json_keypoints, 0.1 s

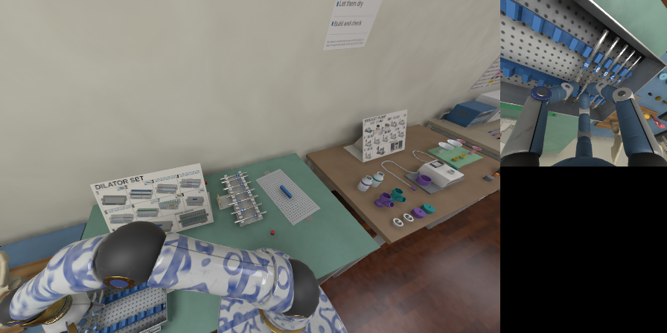R 236 585 72, 3 16 -99, 0 99 16, 12, tips 0 -17 146, 11 7 145, -10 7 146. Base. Camera 17 123 768, 67 -25 -70, -34 -94 0
{"arm": {"points": [232.5, 565.2, 190.1, 236.5, 569.0, 69.2, 236.4, 600.7, 74.4], "thumb": [0.0, -16.6, 146.3], "index": [10.9, 7.4, 145.0], "middle": [-10.0, 7.5, 146.0]}, "base": [0.0, 0.0, 0.000]}

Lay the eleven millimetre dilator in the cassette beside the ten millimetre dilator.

{"arm": {"points": [236.8, 552.0, 223.6, 241.5, 552.1, 102.3, 239.8, 588.6, 107.9], "thumb": [0.0, -16.9, 145.8], "index": [14.4, 8.4, 146.0], "middle": [-14.0, 9.2, 146.1]}}
